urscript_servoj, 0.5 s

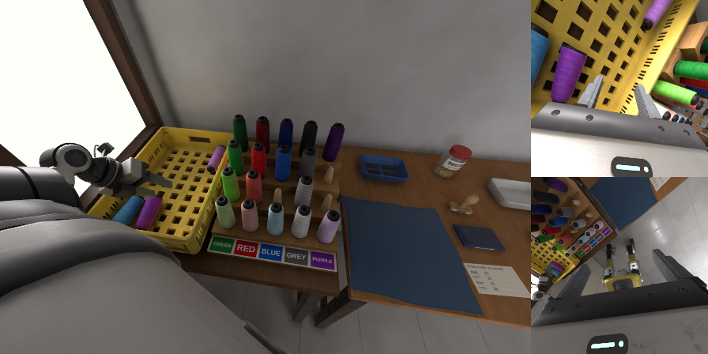R joints 151 14 -121 75 -32 99 -132, 396 -73 571, 0 0 -100, 0 -100 0, 110. L joints -42 28 55 114 72 -77 17, 240 494 133, 52 -15 -84, 59 -65 48, 57. Torso joints 474. Base. Head 34 48. Camera 105 44 585, 56 37 -74, 56 -83 0
servoj([2.6376, 0.2418, -2.1173, 1.3043, -0.5554, 1.7249, -2.2990]) # right
rq_move(0) # right
servoj([-0.7247, 0.4858, 0.9610, 1.9901, 1.2614, -1.3501, 0.3005]) # left
rq_move(124) # left
set_torso([0.474])
set_base([0.000, 0.000, 0.0000])
set_head([0.5932, 0.8368])

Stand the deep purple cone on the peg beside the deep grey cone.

servoj([2.6381, 0.2414, -2.1172, 1.3026, -0.5553, 1.7261, -2.2996]) # right
servoj([-0.8741, 0.3678, 0.9575, 2.1576, 0.8480, -1.2066, 0.0845]) # left
set_base([0.000, 0.000, -0.0003])
set_head([0.5919, 0.8360])
